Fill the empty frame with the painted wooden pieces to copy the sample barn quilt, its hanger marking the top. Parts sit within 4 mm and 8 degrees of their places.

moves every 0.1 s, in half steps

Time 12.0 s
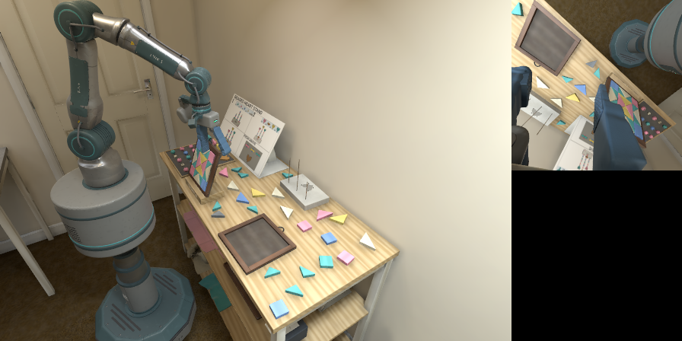C533 R450635485500600500418500557090e366526491

R497498500
B499497500
B497488500
B494475500
B490462500
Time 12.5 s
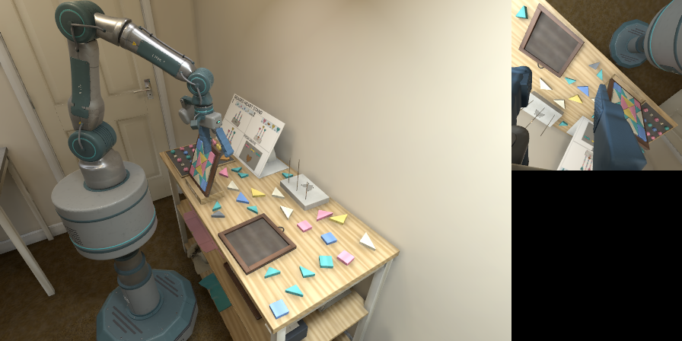C533 R454635480500600500418500557090e370526488

B487451500
B485443500
B484437500
B483434500
B483434500
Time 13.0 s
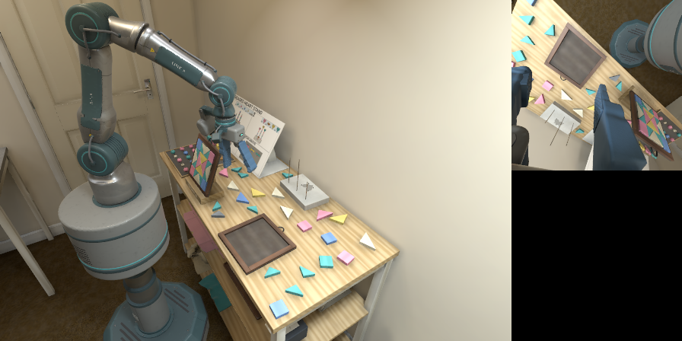C533 R475635455500600500418500557090e389526465

B483437500
B485443500
B487451500
B490461500
B493472500
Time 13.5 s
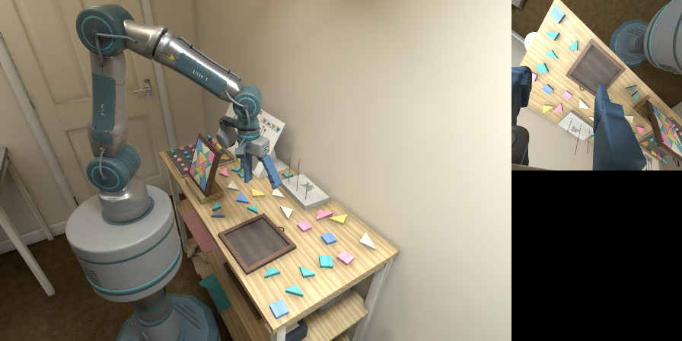C533 R491635435500600500418499557090e406526443

B496486500
hold
R494496502
hold
hold
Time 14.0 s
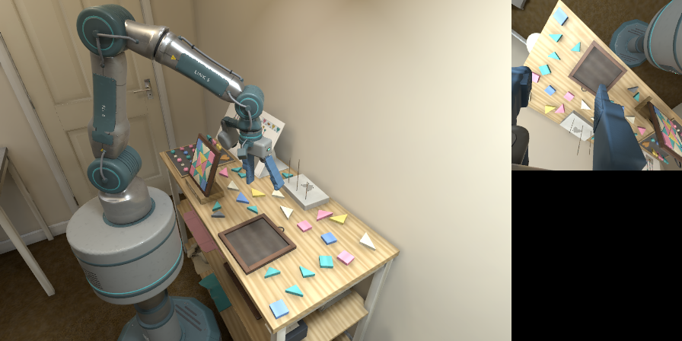C533 R492635434500600500418500557090e409526440

hold
hold
hold
R497500500
R497508500e503510500
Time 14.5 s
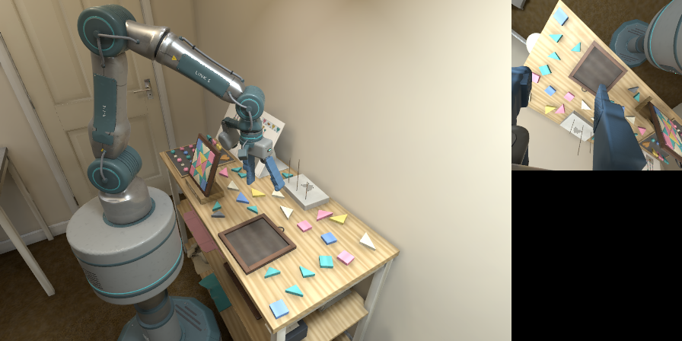C533 R492635434500600500418500557090e409526440

R497522500e502526499
R497538500e502540499
R497548500e504546499
R497552500e506546498
R496546498e503544500
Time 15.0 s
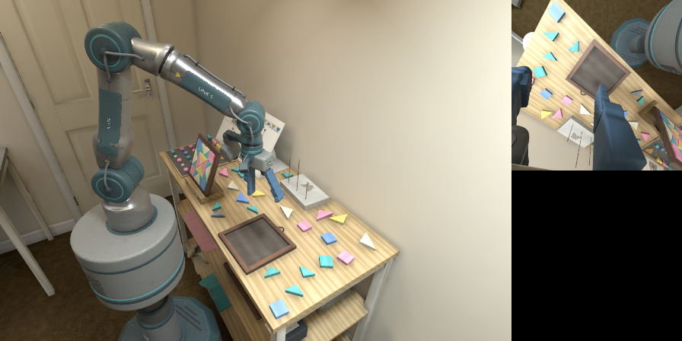C533 R493647434500600500418500557090e410535440

R494540499e500544500
R496540501e500544500
R496540501e503544500
R497540500e503544500
R497540500e502544499
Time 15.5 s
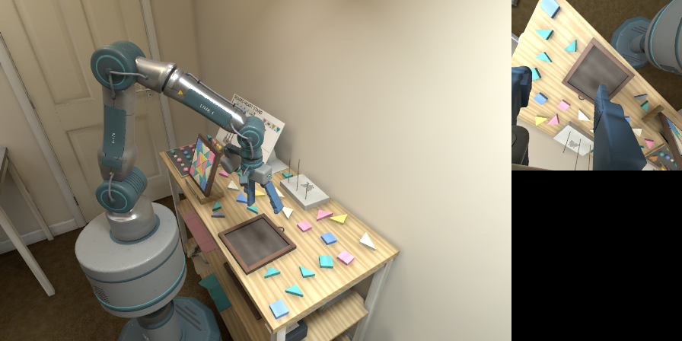C533 R492658434500600500418500557090e410546440

R497540500e502544499
R497534500e500544500
R497522500e496538501
hold
hold
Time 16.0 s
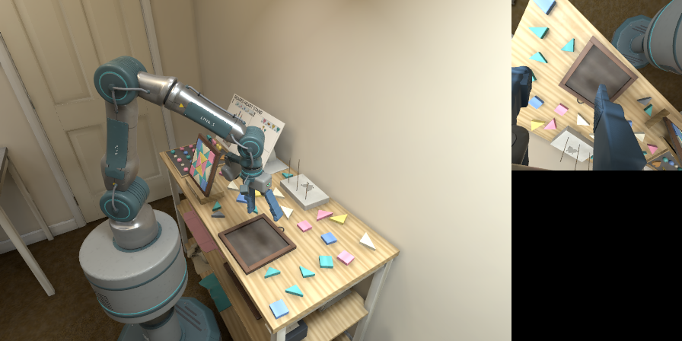C533 R492664434500600500418500557090e409555440

hold
hold
hold
R508496511500500500460
R518496529500500500460
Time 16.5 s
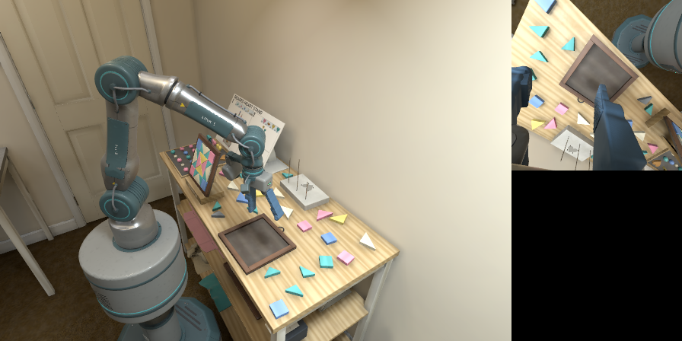C533 R494664435500600500418500557084e409555440

R518502559500500500460
R509510585500500500461
R501516608
R498520620503498500500
R493522628504496502500
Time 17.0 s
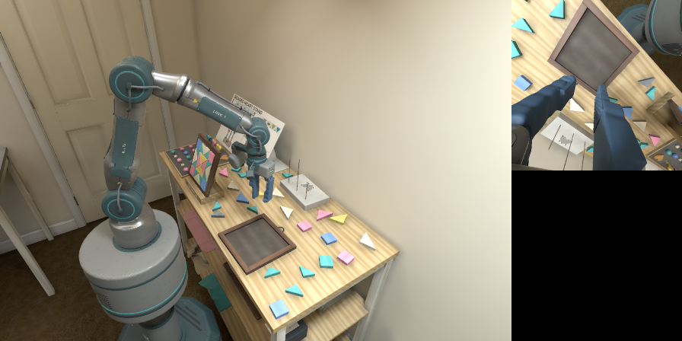C533 R496668460499600500418499557035e414557446

R490524630505494504500
R487526634505492504500
R484528635505492504500
R479532637506492506500
R475532638508492505500
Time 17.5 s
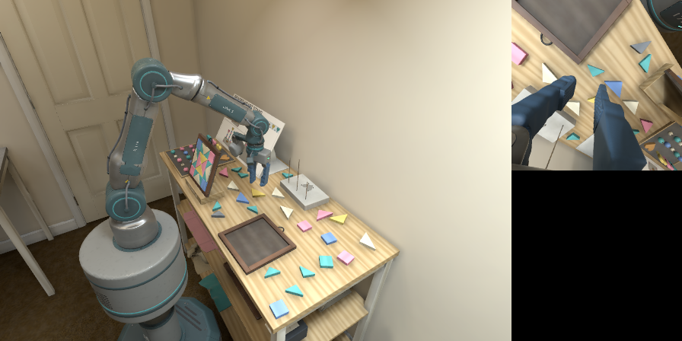C533 R492675494494600502414494551035e421560458

R472534639508492505500
R471534638505492504500
R467538639505494504500
R463540638505494504500
R458542635506496503500
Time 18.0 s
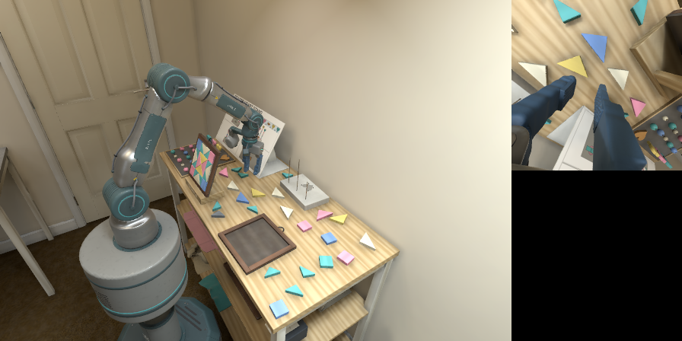C533 R484685529490599504412490546035e428568475

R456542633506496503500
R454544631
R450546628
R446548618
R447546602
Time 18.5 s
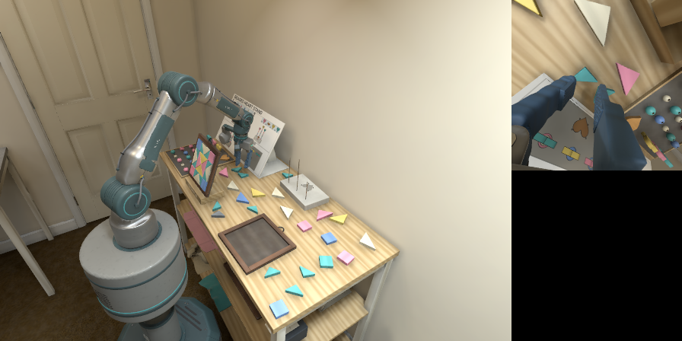C533 R472698561489599505411488545035e429579495

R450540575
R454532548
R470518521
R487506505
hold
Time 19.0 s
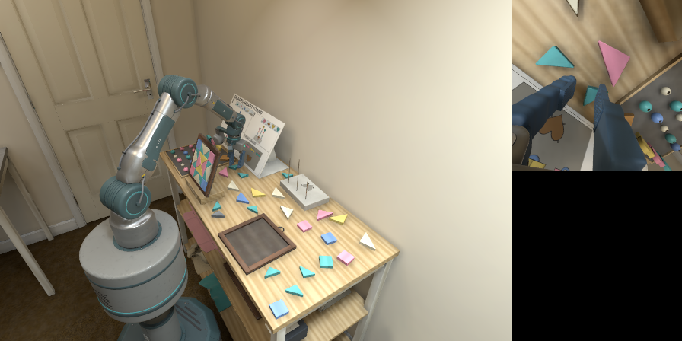C533 R464704570489599506411488545035e427584502

hold
R500498500500500500500
hold
R499492507502522504500
R501484518508564510500
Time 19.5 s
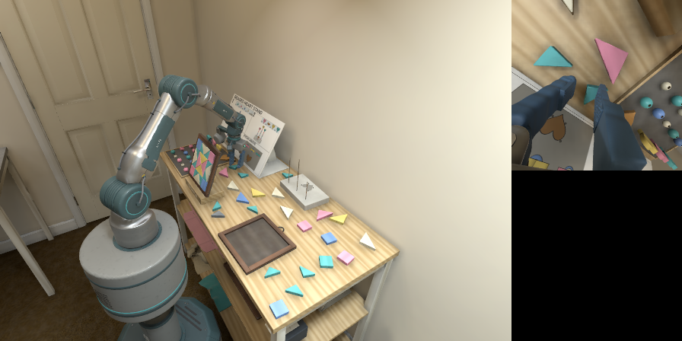C533 R464703571488599508417486554035e427584502

R502490529514596515500
R502510533519608513500
R502518527515586510500
R500510513509544505500
hold
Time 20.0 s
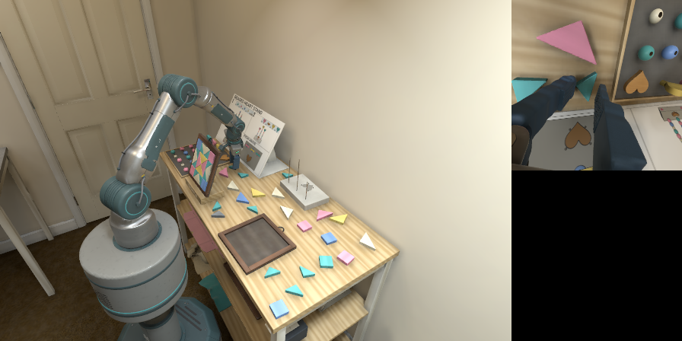C533 R465705577490596525468473591035e428582501

R501498498
hold
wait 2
R497496497
hold
hold
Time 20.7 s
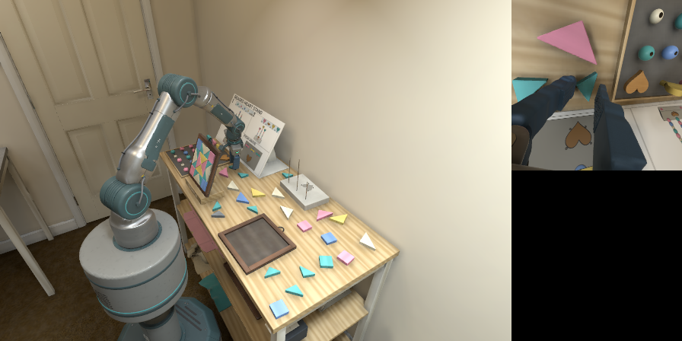C533 R465705577491596526468473591035e428582500

hold
R501510498
R501524498
R500524500
R500512500
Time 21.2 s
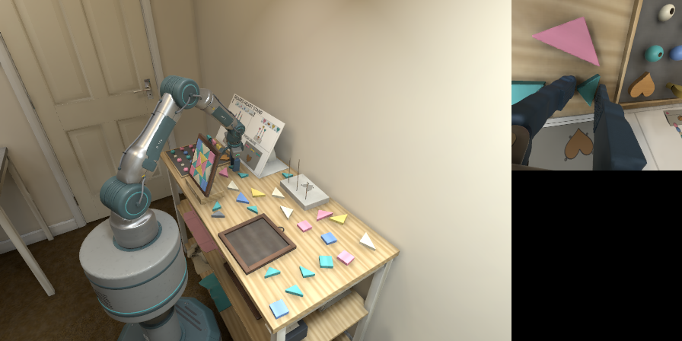C533 R465709577491596526468473591035e429584502

hold
R499496498501502498488
hold
R499498498500500500500
hold
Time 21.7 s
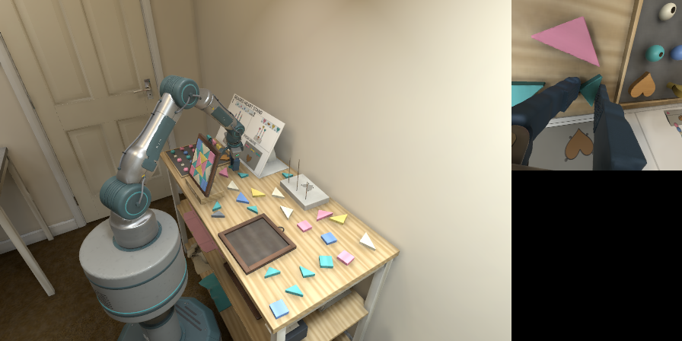C533 R465709577491596526468473591028e429584502

R501494498
R499478498500500500494
R501462496
R509462482
R521472462
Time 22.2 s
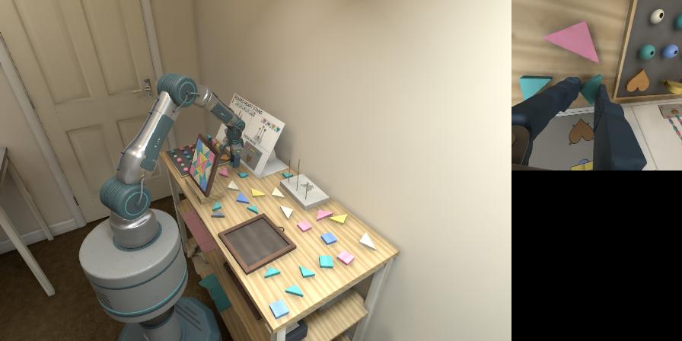C533 R466703575491596526468473591028e428581499

R531482432
R533484407
R533484387
R531486376
R530488371
